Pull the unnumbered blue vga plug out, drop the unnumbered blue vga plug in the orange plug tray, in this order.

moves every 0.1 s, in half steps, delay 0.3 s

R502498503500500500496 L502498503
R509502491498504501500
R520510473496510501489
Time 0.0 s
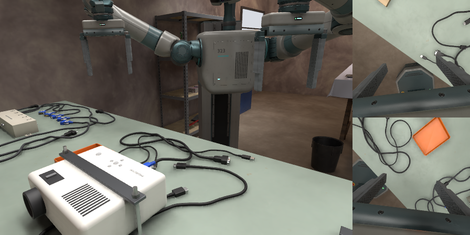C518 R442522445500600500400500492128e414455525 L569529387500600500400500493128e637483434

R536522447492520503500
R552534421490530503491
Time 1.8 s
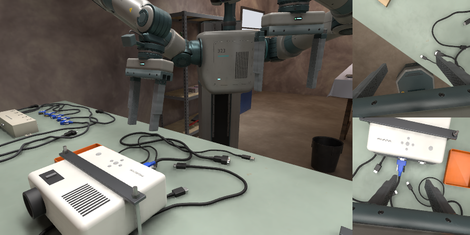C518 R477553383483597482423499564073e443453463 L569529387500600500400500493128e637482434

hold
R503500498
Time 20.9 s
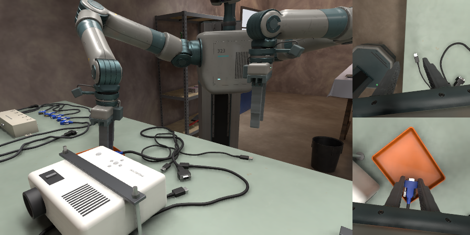C518 R442583406486599501504500600033e423471473 L559557402500600500453500412060e638490432

R452492495
R453502497
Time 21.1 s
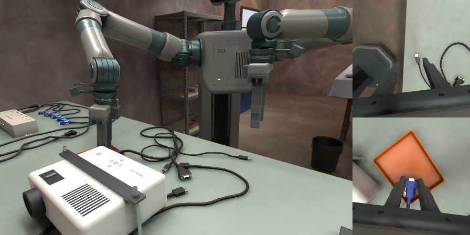C518 R440582406486599501504500600033e422471474 L559558402500600500453500412060e638490432

R462510498
R470514499
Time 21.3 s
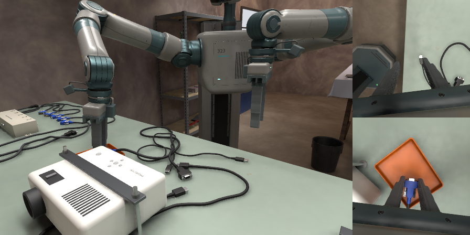C518 R436581406486599501504500600033e421471475 L559557402500600500453500412060e638490432

R483510500
hold
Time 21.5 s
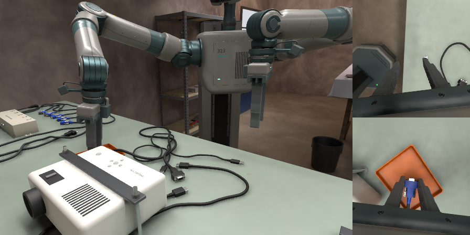C518 R432581405486599501504500600033e420472476 L559557402500600500453500412060e638490432

hold
hold
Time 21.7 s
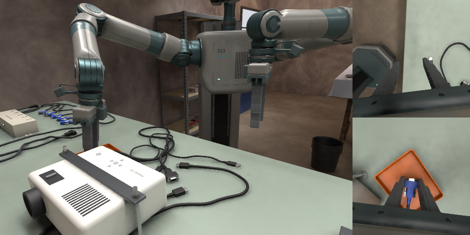C518 R430583405486599501504500600033e420473477 L559557402500600500453500412060e638490432

L485508493500502500494
L468520483500504500482
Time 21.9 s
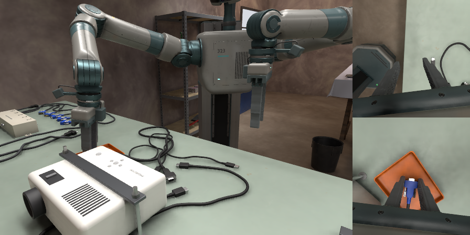C518 R429583405486599501504500600033e419474477 L559557402500600500453500412060e638490432

L442538470500508500500
L423550462500510500488
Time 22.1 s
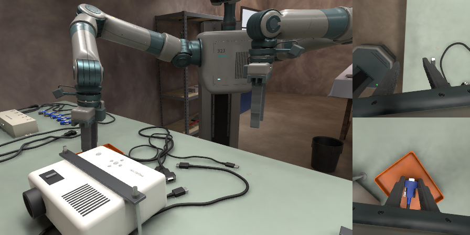C518 R429583405486599501504500600033e419474477 L559557402500600500453500412059e638490432

L414560456498512501500
L413564454498512501496
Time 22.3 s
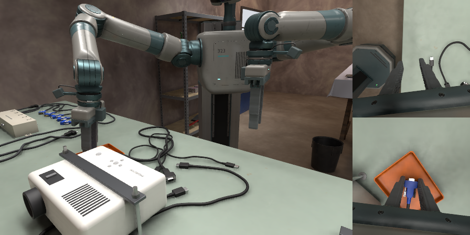C518 R429583405486599501504500600033e419474477 L556559400500600500452500412042e636491432

L428568461498510501500
L446570472498508501500
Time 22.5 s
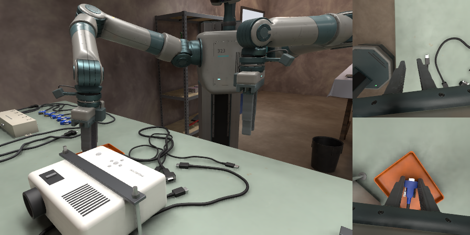C518 R429583405486599501504500600033e419474477 L549563397500600501449501414030e630494431

L470570485
L485566493
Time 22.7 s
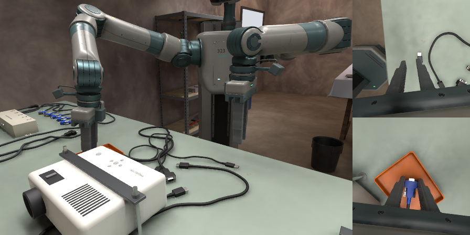C518 R429583405486599501504500600033e419474477 L542569393500600501446501416026e621497431

L497558500
L500546500
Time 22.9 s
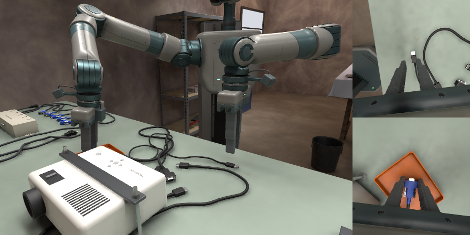C518 R429583405486599501504500600033e419474477 L538574391500600501445501417026e614501431

L501530502
hold
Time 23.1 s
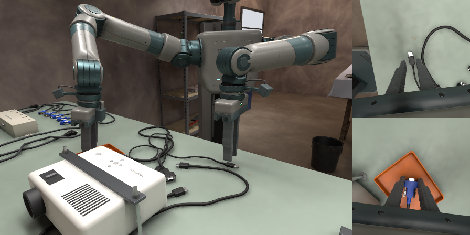C518 R429583405486599501504500600033e419474477 L537580390500600501444501417026e612505431

hold
L502498503500500500474
